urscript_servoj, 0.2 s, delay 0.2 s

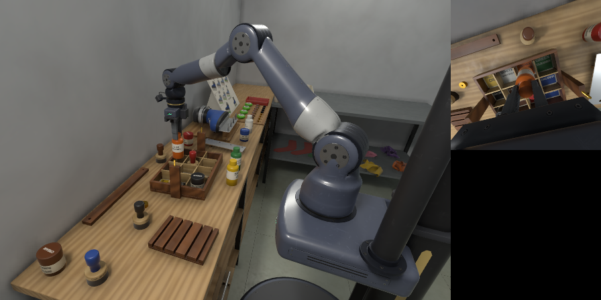R joints 16 57 52 0 71 -22, 633 -165 158, -1 0 -100, 11 -99 0, 27. Torso joints 544. Base. Camera 146 635 564, 29 -84 -45, -93 -35 5
servoj([0.2797, 0.9990, 0.9114, -0.0055, 1.2358, -0.3910])
rq_move(193)
set_torso([0.544])
set_base([0.000, 0.000, 0.0000])

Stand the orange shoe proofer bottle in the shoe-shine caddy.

servoj([0.2811, 1.0572, 0.9346, -0.0056, 1.1543, -0.3917])
rq_move(255)
